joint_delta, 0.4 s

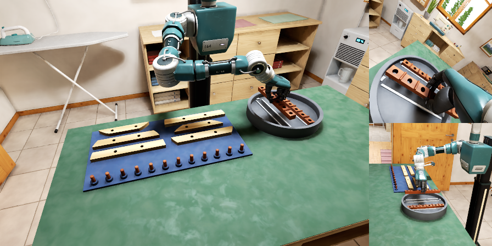R joints 75 22 -81 98 89 -52 -17, 466 161 105, 0 14 -99, 3 99 14, 19, tips 15 30 124, 24 64 125, 6 64 125, -10 42 56, -22 42 50. Torso joints 657. Base. Camera 1127 -380 586, -78 17 -61, 24 97 -4

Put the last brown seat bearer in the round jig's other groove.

R477484494480495513470485t501515495i499491497m500493497r500500500l501499501 B500500500
